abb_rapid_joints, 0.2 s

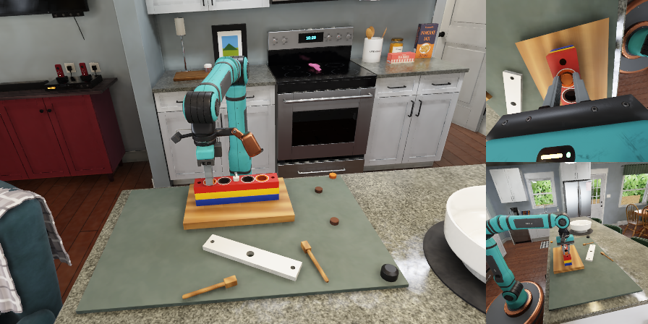R joints -7 -5 97 0 88 -101, 598 64 118, 0 0 -100, -95 -31 0, 23. Base. Camera 1345 391 610, -84 -25 -48, -25 97 -5
MoveAbsJ [-7.0,-5.4,97.2,-0.3,87.9,-101.0], vmax, fine, tool0;
g_MoveTo 23.4;
Set_base [0.0,0.0,0.0];

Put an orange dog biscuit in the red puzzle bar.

MoveAbsJ [-6.8,-5.6,97.4,0.0,87.6,-101.2], vmax, fine, tool0;
g_MoveTo 32.4;
Set_base [-0.1,-0.1,0.0];
